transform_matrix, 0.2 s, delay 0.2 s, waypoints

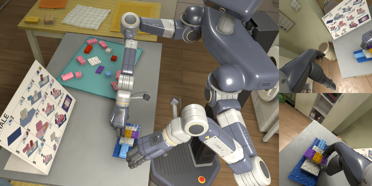R 451 150 51, 0 0 -100, 33 94 0, 26, tips 15 25 124, 24 66 125, 7 66 125, -10 43 56, -22 42 51. L 391 405 280, 0 0 -100, -100 0 0, 96, tips 15 12 123, 21 -106 124, 4 -106 125, -13 -107 122, -28 -104 102. Base. Camera 508 794 1034, -13 -66 -74, -99 13 5
right matrix: -0.943 0.333 0.000 0.451 0.333 0.943 0.003 0.150 0.001 0.002 -1.000 0.051; gripper: 0.026; thumb: 0.015 0.025 0.124; index: 0.024 0.066 0.125; middle: 0.007 0.066 0.125; ring: -0.010 0.043 0.056; little: -0.022 0.042 0.051
left matrix: 0.000 -1.000 -0.003 0.391 -1.000 0.000 -0.003 0.405 0.003 0.003 -1.000 0.280; gripper: 0.096; thumb: 0.015 0.012 0.123; index: 0.021 -0.106 0.124; middle: 0.004 -0.106 0.125; ring: -0.013 -0.107 0.122; little: -0.028 -0.104 0.102
base: 0.000 0.000 0.000

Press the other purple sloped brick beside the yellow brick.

right matrix: -0.943 0.333 0.001 0.451 0.333 0.943 0.003 0.150 0.001 0.003 -1.000 0.048; gripper: 0.011; thumb: 0.019 0.050 0.116; index: 0.022 0.053 0.121; middle: 0.006 0.055 0.120; little: -0.021 0.041 0.051
left matrix: 0.001 -1.000 -0.002 0.391 -1.000 -0.001 -0.002 0.405 0.002 0.002 -1.000 0.280
base: 0.000 0.001 0.001
